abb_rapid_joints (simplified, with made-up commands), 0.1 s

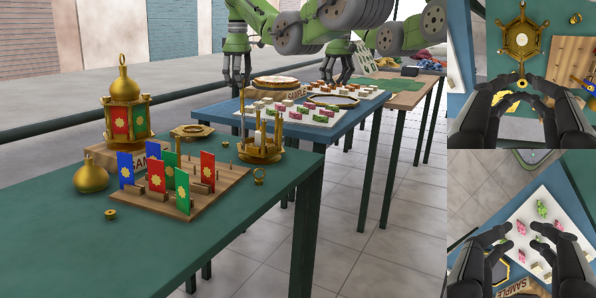R joints 40 -18 79 53 118 150 26, 392 -461 202, 0 0 -100, 61 79 0, 28, tips 19 -22 146, 18 22 146, -18 22 146, -18 -22 146. L joints -29 41 16 57 117 151 63, 575 -80 229, 0 0 -100, -12 99 0, 7, tips 19 12 146, 18 -11 146, -18 -4 145, -18 5 145. Torso joints 790. Base. Camera -38 878 422, 54 -77 -34, -82 -57 0
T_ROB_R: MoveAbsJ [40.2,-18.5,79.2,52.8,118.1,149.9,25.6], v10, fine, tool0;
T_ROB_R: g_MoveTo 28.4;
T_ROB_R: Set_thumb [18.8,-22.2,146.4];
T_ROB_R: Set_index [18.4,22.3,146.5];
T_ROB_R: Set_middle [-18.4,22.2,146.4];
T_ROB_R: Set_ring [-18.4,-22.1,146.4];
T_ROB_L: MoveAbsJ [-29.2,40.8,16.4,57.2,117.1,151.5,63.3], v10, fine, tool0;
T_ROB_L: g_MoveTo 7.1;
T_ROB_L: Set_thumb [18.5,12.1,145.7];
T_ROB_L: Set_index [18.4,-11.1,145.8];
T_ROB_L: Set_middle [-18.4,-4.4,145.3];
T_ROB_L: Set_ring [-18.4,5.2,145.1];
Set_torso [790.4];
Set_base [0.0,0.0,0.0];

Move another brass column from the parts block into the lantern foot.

T_ROB_R: g_MoveTo 28.7;
T_ROB_R: Set_thumb [18.1,-22.6,146.3];
T_ROB_R: Set_index [18.4,22.6,146.5];
T_ROB_R: Set_middle [-18.4,22.9,146.4];
T_ROB_R: Set_ring [-18.4,-21.9,146.4];
T_ROB_L: MoveAbsJ [-29.3,40.8,15.3,57.7,118.3,150.1,64.4], v50, fine, tool0;
T_ROB_L: g_MoveTo 0.0;
T_ROB_L: Set_thumb [18.5,-10.3,133.8];
T_ROB_L: Set_index [18.4,21.0,126.9];
T_ROB_L: Set_middle [-18.4,26.1,124.7];
T_ROB_L: Set_ring [-18.4,-24.8,125.5];
Set_base [0.0,0.1,0.0];
